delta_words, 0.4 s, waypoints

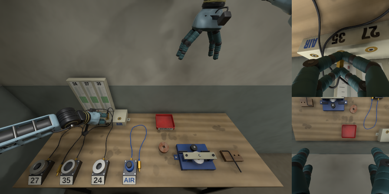R 199 124 396, 0 100 0, -100 0 -1, 112, tips 19 -66 131, 19 66 131, -19 66 131, -19 -66 131. L -260 496 374, 25 77 59, -94 5 34, 0, tips 19 8 128, 19 -2 127, -19 -5 131, -19 5 131. Base. Camera 581, 0 66 75, 100 0 0

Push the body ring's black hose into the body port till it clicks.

R right 0 tipaway 0 L up 7 away 2t500505501i500494501m500500498r500501498 B500500500
